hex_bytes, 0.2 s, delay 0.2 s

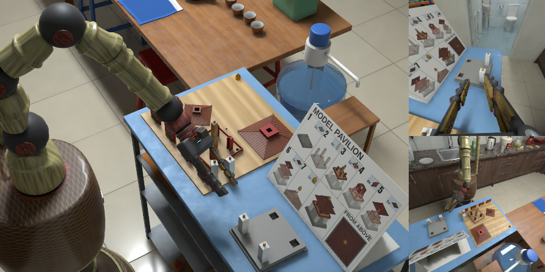R 50 1360 1065, 59 59 -55, -68 0 -73, 38. Camera 1507, -1 73 68, 100 1 0

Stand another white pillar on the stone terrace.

78179D70495A7936ECA69
